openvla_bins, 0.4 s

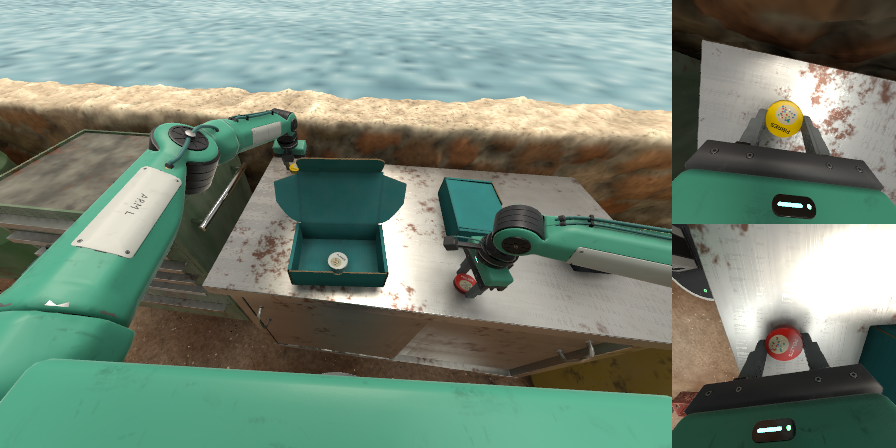R 327 147 562, 0 65 76, 3 -76 65, 51. L -159 -225 885, 4 44 90, 99 8 -8, 51. Base. Head 3 49. Camera 1436, 0 -66 -75

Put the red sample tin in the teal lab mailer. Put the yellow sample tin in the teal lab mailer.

121 113 113 128 128 128 96 129 114 109 127 132 133 96 128 128 128 128 128
